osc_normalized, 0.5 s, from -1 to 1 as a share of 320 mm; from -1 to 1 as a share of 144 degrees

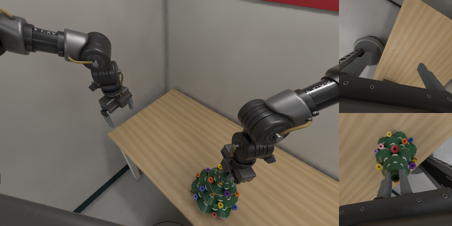R 363 -153 271, 0 0 -100, -92 -40 0, 18. L 501 300 337, 0 0 -100, 94 -34 0, 110. Base. Camera 128 16 812, 66 13 -74, 19 -98 0

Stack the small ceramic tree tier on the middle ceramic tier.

[0.001, 0.001, -0.037, 0.000, 0.000, 0.000, 0.85, 0.000, 0.000, 0.000, 0.000, 0.000, 0.000, -1.00, 0.000, 0.000, 0.000]
